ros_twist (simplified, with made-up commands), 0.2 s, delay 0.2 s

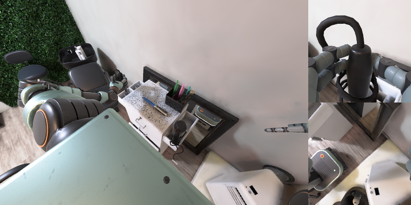R 654 -251 223, 13 37 -92, 75 -64 -15, 126, tips 0 -75 146, 12 74 147, -12 74 147. L 426 685 159, 79 61 -5, 61 -79 1, 26, tips 0 22 145, 12 -18 146, -12 -22 147. Camera 109 52 699, 44 40 -80, 67 -74 0

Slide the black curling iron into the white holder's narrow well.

right_twist: {linear: {x: 0.000, y: 0.000, z: 0.000}, angular: {x: 0.00, y: 0.00, z: 0.00}}
right_gripper: {position: 0.126}
right_thumb: {thumb_x: 0.000, thumb_y: 0.000, thumb_z: 0.000}
right_index: {index_x: 0.000, index_y: 0.000, index_z: 0.000}
right_middle: {middle_x: 0.000, middle_y: 0.000, middle_z: 0.000}
left_twist: {linear: {x: -0.001, y: 0.000, z: -0.058}, angular: {x: 0.00, y: 0.00, z: 0.00}}
left_gripper: {position: 0.011}
left_thumb: {thumb_x: 0.000, thumb_y: 0.000, thumb_z: 0.000}
left_index: {index_x: 0.000, index_y: 0.000, index_z: 0.000}
left_middle: {middle_x: 0.000, middle_y: 0.000, middle_z: 0.000}
